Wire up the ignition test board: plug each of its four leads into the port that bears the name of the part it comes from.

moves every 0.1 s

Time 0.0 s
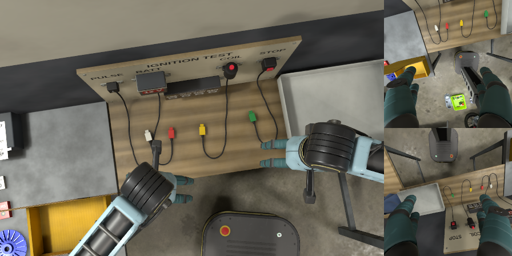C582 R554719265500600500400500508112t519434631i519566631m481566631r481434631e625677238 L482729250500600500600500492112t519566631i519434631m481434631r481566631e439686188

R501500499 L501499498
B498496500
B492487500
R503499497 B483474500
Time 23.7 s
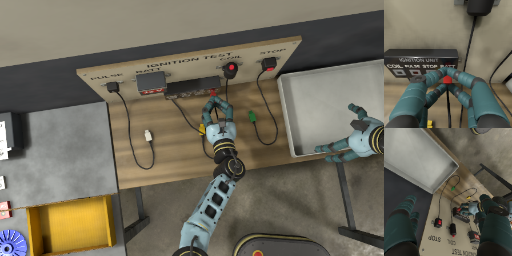C582 R589749281474594522436500424112t519434631i519566631m481566631r481434631e660700216 L517800310487537592599500514000t519503628i519495630m481491631r481508630e498734203

L499500510
L499500511
R501501501 L499501511
L498501511
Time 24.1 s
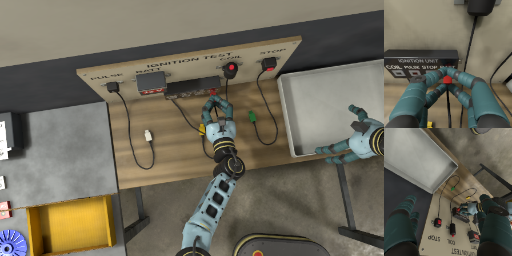C582 R589749280474594522436500424112t519434631i519566631m481566631r481434631e659700216 L516800311487538592599500514000t519503628i519495630m481491631r481508630e499735204

L498501512
L498501513
L499501511
hold
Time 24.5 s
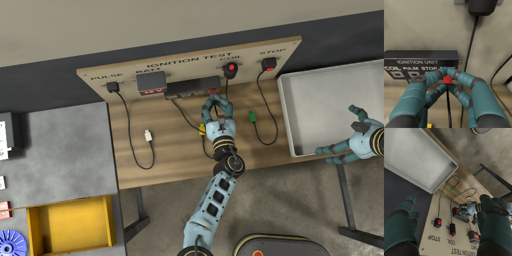C582 R589749280474594522436500424112t519434631i519566631m481566631r481434631e659700216 L516800312486538592599501514000t519503628i519495630m481491631r481508630e500735205

L499501509
L500500504
L500499502
hold
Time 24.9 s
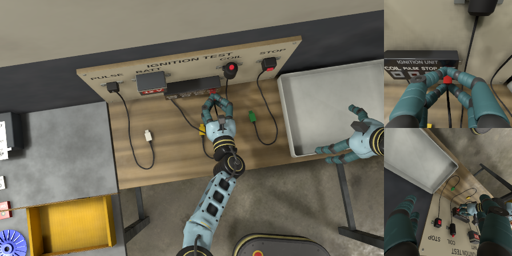C582 R589749281474594522436500424112t519434631i519566631m481566631r481434631e659700217 L516800312486538592599501514000t519503628i519495630m481491631r481508630e500735204

hold
hold
hold
hold
L501499500t500467470i500547440m500551439r500451440
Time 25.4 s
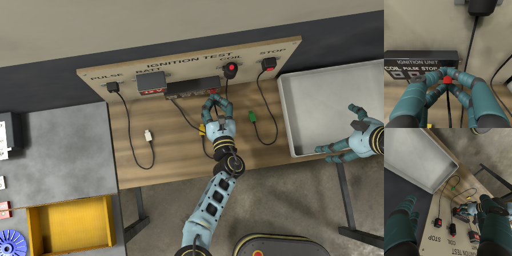C582 R589749281474594522436500424112t519434631i519566631m481566631r481434631e659700217 L516800312486537592599500514000t519503628i519495630m481491631r481508630e499735204

L501499498500500500500t500475481i500540460m500545459r500457460
L502499497t500496497i500514489m500519489r500482489
L502499496t500514503i500488500m500493500r500508500
Lt500515503i500485501m500489500r500512501
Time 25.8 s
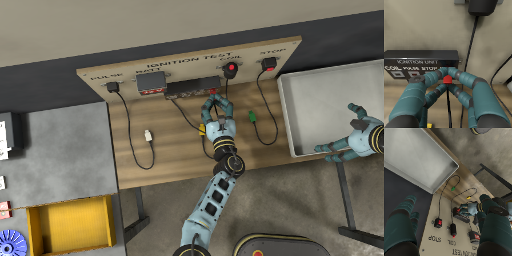C582 R589749282474594522436500424112t519434631i519566631m481566631r481434631e660700217 L516800312486538592599501515000t519507628i519494629m481490631r481509630e499734204

L502497495m500488501r500513501
L501492492r500509501
L501487487m500497500r500503500
L499486473
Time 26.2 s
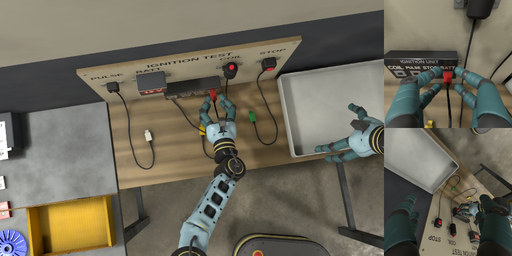C582 R589749281474594522436500424112t519434631i519566631m481566631r481434631e660700216 L517798309486538592599500514022t519520631i519481631m481479631r481521631e497733202

L497488458500501500500m500501500r500499500
L494493444499502500500
L493497436499504500500t500496500i500503500m500505500r500495500
L491503434499505500500t500489497i500515495m500515495r500485495
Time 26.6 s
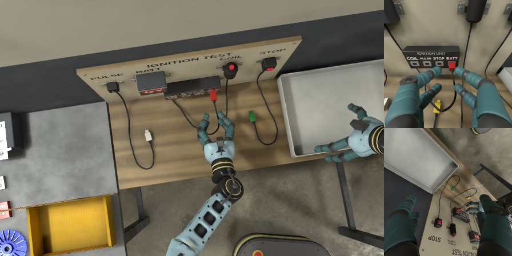C582 R589749281474594522436500424112t519434631i519566631m481566631r481434631e660700216 L515795294488538592599501513022t519519631i519481631m481481631r481519631e486728193

L490512437499505500500t500496500i500503500m500504500r500496500
L488528452498505499500t500488495i500517493m500518492r500482492
L486543469498505499500t500503501i500495502m500496502r500504502
L488549486
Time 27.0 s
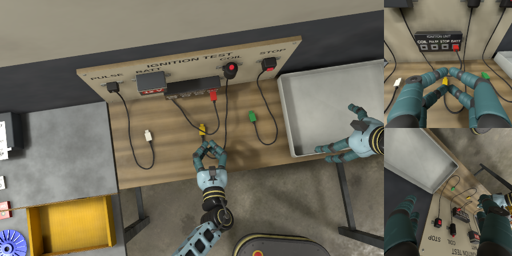C582 R589749281474594522436500424112t519434631i519566631m481566631r481434631e660700216 L511803277493540591600500507000t519509628i519493627m481493628r481507628e481727184

L492546497499503500500i500491504
L496535501
L499524502
L500513501
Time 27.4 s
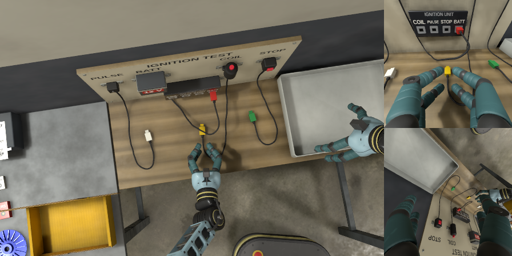C582 R589749281474594522436500424112t519434631i519566631m481566631r481434631e660700216 L508816277496541591600500504015t519515631i519485631m481485631r481515631e485734186

hold
hold
L501499499
hold
hold
